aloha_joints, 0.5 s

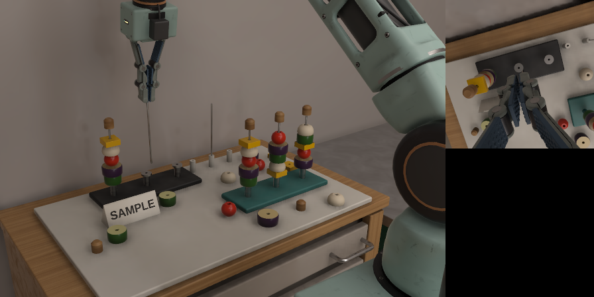R joints -6 41 0 61 -1 68 3, 688 71 239, 18 1 -98, 6 -100 0, 2. Torso joints 435. Base. Camera -242 476 517, 78 -50 -37, -54 -84 0
[-0.110, 0.715, 0.004, 1.065, -0.017, 1.179, 0.056, 0.02, 0.435, 0.000, 0.000, 0.000]

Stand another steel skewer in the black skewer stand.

[-0.116, 0.714, 0.006, 1.068, -0.016, 1.178, 0.064, 0.00, 0.435, 0.000, 0.000, 0.000]
